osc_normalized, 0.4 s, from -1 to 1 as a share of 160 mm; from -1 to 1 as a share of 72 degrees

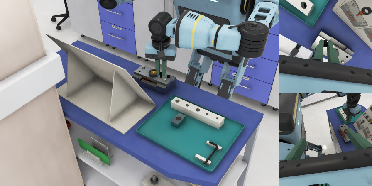R 261 -233 350, 8 88 -46, 100 -8 3, 110. L 467 37 112, 0 -1 -100, 43 -90 1, 11. Base. Camera 1270 663 839, -57 -53 -63, -65 76 -6

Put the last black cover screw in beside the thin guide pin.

[0.000, 0.000, 0.000, 0.000, 0.000, 0.000, -1.00, -0.058, -0.557, -0.035, 0.005, -0.002, 0.420, 0.99, 0.000, 0.000, 0.000]
